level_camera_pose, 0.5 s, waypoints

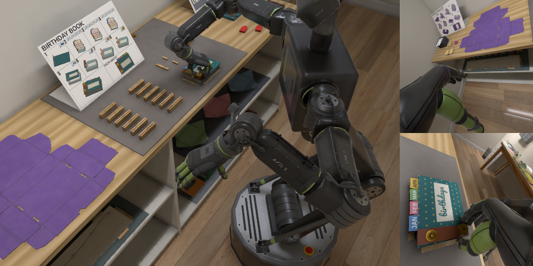R -23 1134 1422, 0 100 -1, 95 1 32, 33, tips 15 23 124, 23 71 125, 6 71 126, -10 40 66, -21 39 60. L -8 891 680, 0 100 1, 100 0 3, 96, tips 15 12 123, 21 -106 124, 4 -106 125, -13 -107 122, -28 -104 102. Base. Camera 1990, -1 73 69, 100 2 0
R494784606500600499595501532033t500500500i500500500m500500500r500500500l500500500 L498723420500600501600500503096t500500500i500500500m500500500r500500500l500500500 B500500500

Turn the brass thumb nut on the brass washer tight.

R494784606500600501508499600033t499500500l499500500 L498723420500600500600500503096
